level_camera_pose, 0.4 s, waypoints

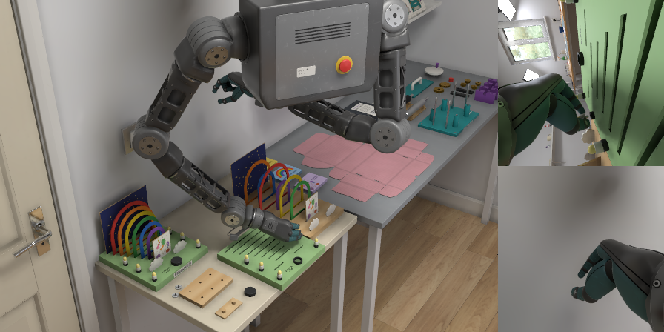R -119 841 1910, -74 61 27, -44 -75 49, 11, tips 15 29 124, 15 65 126, 6 44 74, -10 40 66. L 116 1197 1640, 66 50 56, -67 4 74, 3, tips 16 -34 124, 16 -58 126, 6 -45 64, -10 -43 57. Base. Camera 1244, -1 50 87, 100 3 0
R470710727426561527456425549011t500500500i500500500m500500500r500500500 L529799660566550556433504574003t500500500i500500500m500500500r500500500 B500500500

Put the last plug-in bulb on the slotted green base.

Rr500500499 L529800660566550556433504574000t501496499i500504499m500501503r500501503
